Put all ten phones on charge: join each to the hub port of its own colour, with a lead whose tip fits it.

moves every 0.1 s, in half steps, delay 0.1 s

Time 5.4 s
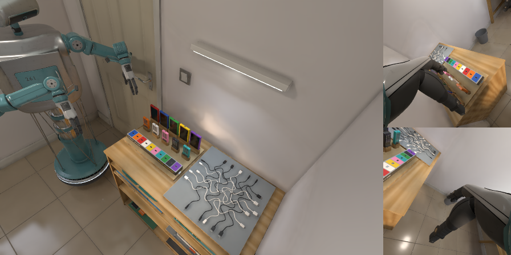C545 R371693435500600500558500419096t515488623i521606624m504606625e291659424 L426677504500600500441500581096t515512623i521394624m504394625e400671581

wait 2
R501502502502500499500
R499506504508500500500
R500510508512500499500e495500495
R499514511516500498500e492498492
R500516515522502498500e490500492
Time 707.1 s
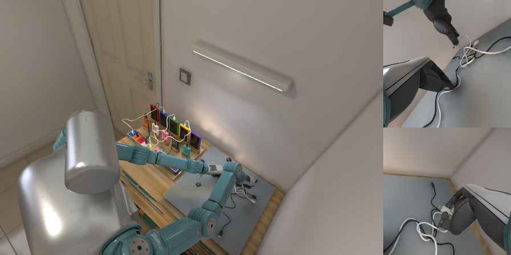C545 R594739385500600507600501495004t517532607i518558609m507545562e531692321 L568751404543590508412544483000t509444619i520464617m506453565e456700400

R484450496512486507500
R480440496514482508500
R478434495517480507500t500510494i503488492
R481430494517480507500t500512493i503486491
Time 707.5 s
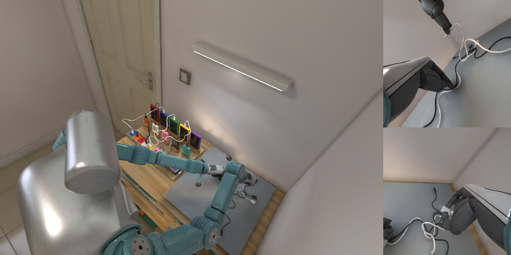C545 R590728385494599516600505507004t517532607i518558609m507545562e533695314 L568751404543590508412544483000t509444619i520464617m506453565e456700400

R481428494516478509500t500514492i502484490
R480428496516478509500t501516491i501483489
R478428495516478509500t502514492i502484490
R478430495518478509500t502516491i503482488
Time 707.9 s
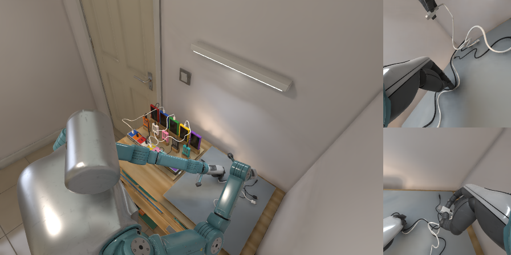C545 R585712384486595526597508523004t516533607i519559609m507545562e536696308 L568751404543590508412544483000t509444619i520464617m506453565e456700400

R480430496518480509500t502515491e515486484
R480430496516480509500t501511493i503486491m500500499
R480428496517478507500t500509495i502489493
R480430496519478508500
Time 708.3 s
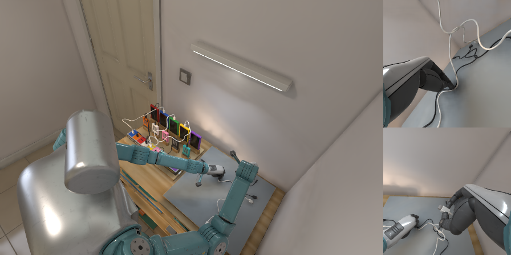C545 R580696383476591535591509539004t517533607i518559609m507545562e539693305 L568751404543590508412544483000t509444619i520464617m506453565e456700400

R480430496518480509500m500500501
R480430496516480509500
R479432498517478507500
R482436497515480506500
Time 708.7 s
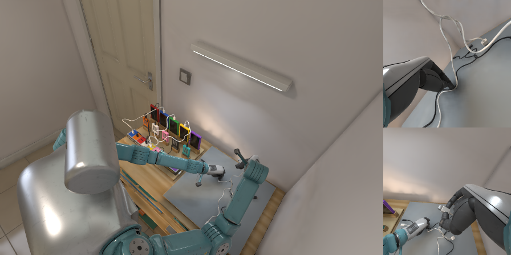C545 R575681382465584542584508554004t516532607i518559609m507545562e541689305 L568751404543590508412544483000t509444619i520464617m506453565e456700400

R486446498512484507500
R487458499510486506500
R492470499509490504500t501510494i503488492
R496482498506494502500t501512493i503486491
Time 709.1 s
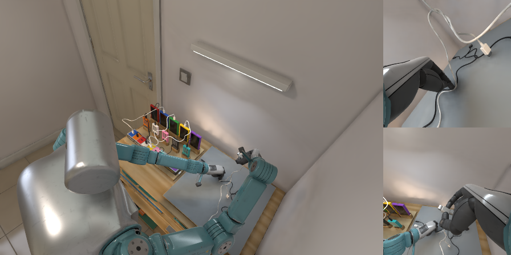C545 R571670382457578545576506564004t516533607i518559609m507545562e543685307 L568751404543590508412544483000t509444619i520464617m506453565e456700400

R498492499t502514492i503484490
Rt502516490i502483488
R502500501t503518489i503481487
Rt503520487i504479485
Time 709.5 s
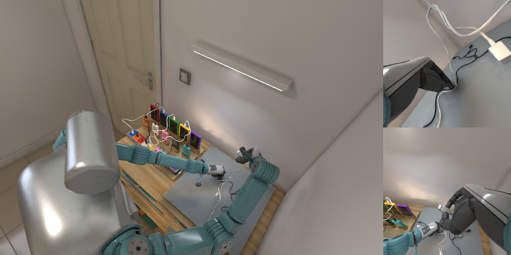C545 R571668382455577545575505566004t517533607i518558609m507545562e543684307 L568751404543590508412544483000t509444619i520464617m506453565e456700400

hold
hold
Rt501518489
hold
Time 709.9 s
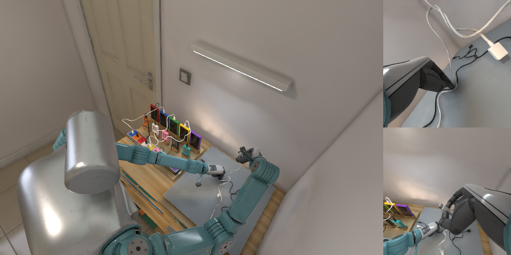C545 R571668382455577545575505566003t518534605i519558608m507545562e543684307 L568751404543590508412544483000t509444619i520464617m506453565e456700400

hold
hold
hold
hold
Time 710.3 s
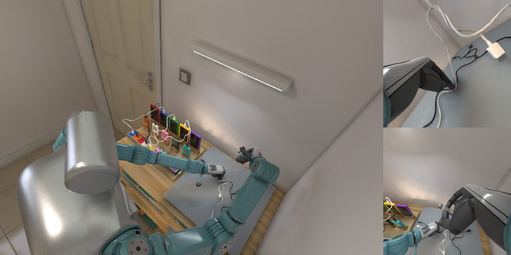C545 R571668382455577545575505566003t518534606i519558609m507545562e543684307 L568751404543590508412544483000t509444619i520464617m506453565e456700400

R502502501
hold
hold
hold
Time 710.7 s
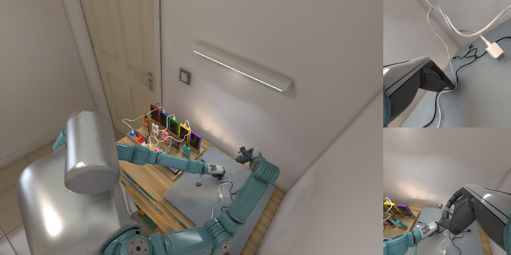C545 R571668382455577545575505566003t518534606i519558609m507545562e543684307 L568751404543590508412544483000t509444619i520464617m506453565e456700400

hold
hold
hold
hold
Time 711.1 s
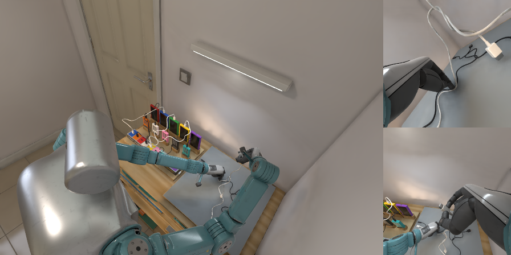C545 R571668382455577545575505566003t518534606i519558609m507545562e543684307 L568751404543590508412544483000t509444619i520464617m506453565e456700400

hold
hold
hold
hold
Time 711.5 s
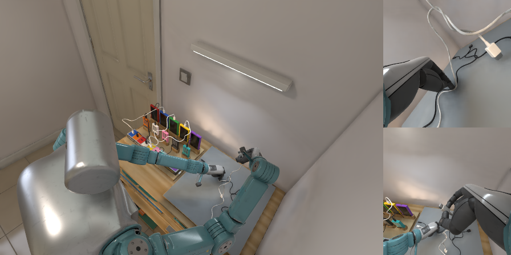C545 R571668382455577545575505566003t518534606i519558609m507545562e543684307 L568751404543590508412544483000t509444619i520464617m506453565e456700400

hold
hold
R498494499502498501500
R494488498504498502500
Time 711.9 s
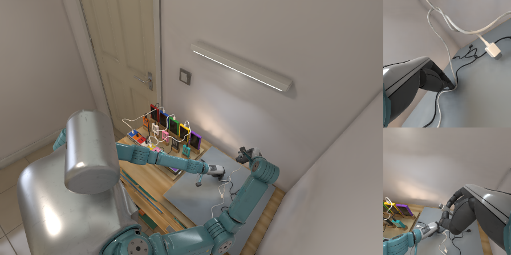C545 R571668382455577545575505566003t518534606i519558609m507545562e543684307 L568751404543590508412544483000t509444619i520464617m506453565e456700400

R491478496506494502500
R486470492510492502500
R479458489514488503500
R475448488516486504500
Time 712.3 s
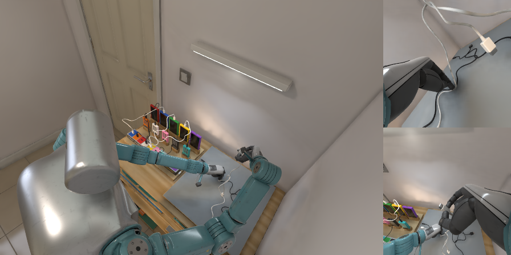C545 R567661380451573548571501570003t518534606i519558609m507545562e543683307 L568751404543590508412544483000t509444619i520464617m506453565e456700400

R471440486517484505500
R469438485519484506500e508486497
R469438485521484506500t501517490i504479484e511484489
R471438486519484506500e509484495
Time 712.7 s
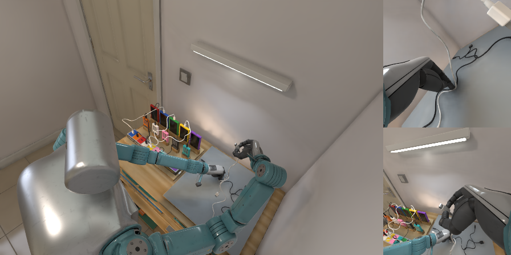C545 R560648378443564551563493578003t518534606i519558608m507545562e545680307 L568751404543590508412544483000t509444619i520464617m506453565e456700400

R471436486519484506500
R469438487519482506500
R469438487521482506500t501516492i504480486
R471440486519484506500t500512495i503484489m500500499
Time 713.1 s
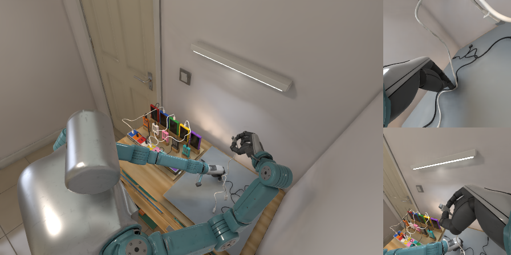C545 R554636375435556552554485583003t518534606i519558608m507545562e545677308 L568751404543590508412544483000t509444619i520464617m506453565e456701400

R470438488519484506500t500507497i502487492
R469438487519484506500t500506497i502488492
R469438487519484506500
R469438485521484506500t501509496i501487491m500500501e500480511
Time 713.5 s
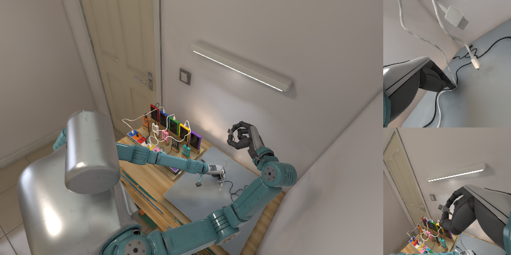C545 R546620372426544551544474586004t517533606i518558609m507545562e545672312 L568751404543590508412544483000t509444619i520464617m506453565e456701400

R470438488521482506500t501512494i503485489e504480502
R470440488519484506500t502514493i504483488
R470442488517484505500t502516491i504481486
R472444489517484505500t502518490i503480485e502482501
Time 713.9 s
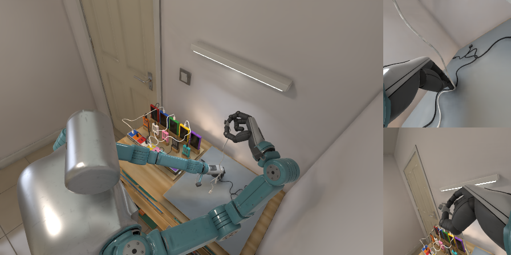C545 R540608369420535548536464586003t517533606i519558608m507545562e546669313 L568751404543590508412544483000t509444619i520464617m506453565e456700400

R478452491516488504500i504479484e503482497
R483464493514492503500e500488504
R487474495509492504500
R494484498t502515493i503482487
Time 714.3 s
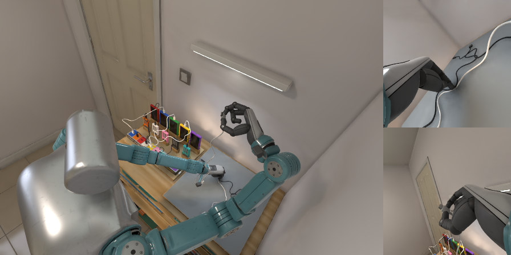C545 R535598367415528545530455584003t517533606i519558608m507545563e546665314 L568751404543590508412544483000t509444619i520464617m506453565e456700399

R498492499502498501500t501510495i502486490m500500499
Rt501507497i502489492 Li503514490
hold
R502502501
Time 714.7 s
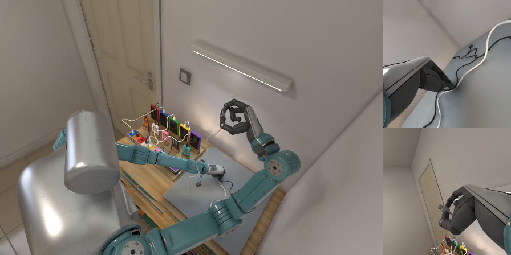C545 R534597367414527544528454584003t517533606i521558608m507545562e546664315 L568751404543590508412544483000t509444619i520464617m506453565e456700400

hold
hold
hold
hold
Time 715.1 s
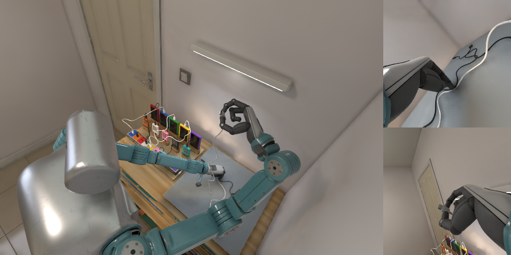C545 R534597366414527544528454584004t517533606i521558608m507545562e545664315 L568751404543590508412544483000t509444619i520464617m506453565e456700400

hold
hold
hold
hold
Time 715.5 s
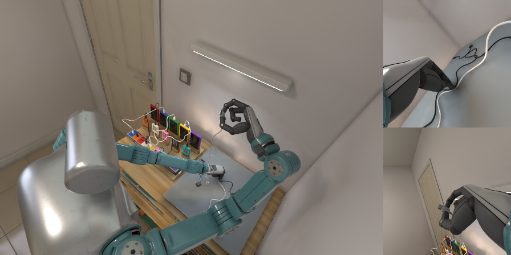C545 R534597367414527544528454584004t517533606i521558608m507545562e545664315 L568751404543590508412544483000t509444619i520464617m506453565e456700400

hold
hold
hold
Rt502507497m500500501
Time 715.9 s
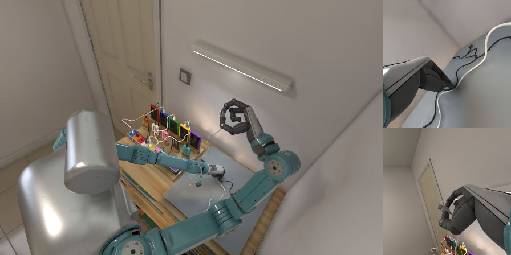C545 R534597367414527544528454584004t517533606i521558608m507545562e545664315 L568751404543590508412544483000t509444619i520464617m506453565e456700400

hold
L498504499t510482490i502511493m500502500
L498496499t508499499i499496502m500501501
L500480500t506520505i496477507m500502504e497494518
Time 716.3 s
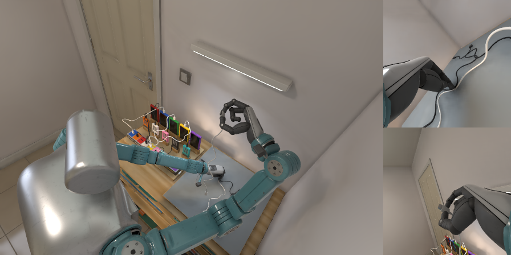C545 R534597367414527544529455584004t518533607i521558608m507545562e545664315 L568751404543590508412544483000t509444619i520464618m506453565e456701400

L502460501t506527505i496472507m500504507e496484531
L496448500503500499500t506524505e490482546
L483446500508504497500m500501505e478490549
L467448497515508495500t503507501e462502551
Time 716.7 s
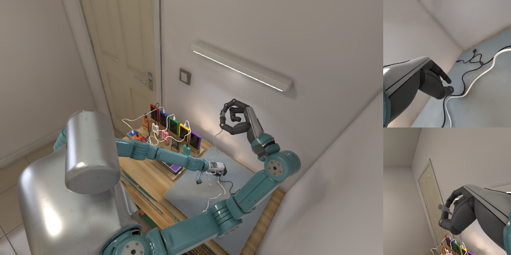C545 R534597367414527544529455584004t518533607i521558608m507545563e545664315 L567741404544589511412545485008t514469624i516437625m506457573e453698409

L450450497522512494500
L436454493526514493500
Rt502508496i499489493 L431456496531516493500
L429456495533516492500
